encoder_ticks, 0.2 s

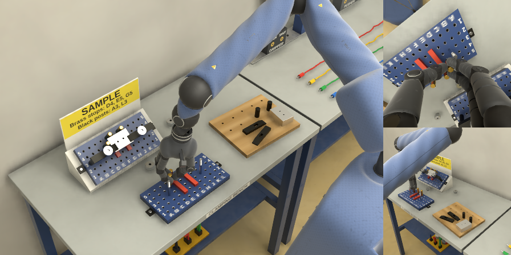R joints 115 8 -105 116 -65 9 140, 596 172 940, 11 12 -99, 51 84 16, 0, tips 0 -10 176, 15 7 177, -15 11 178. Torso joints 597. Base. Camera -259 766 2155, 57 -44 -70, -61 -79 1
3353,2137,853,3367,1313,2148,3645,0,0,-10,176,15,7,177,-15,11,178,597,0,0,2048

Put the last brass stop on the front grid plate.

3343,2135,847,3369,1315,2133,3645,0,0,-5,174,15,5,176,-15,7,176,597,0,0,2048
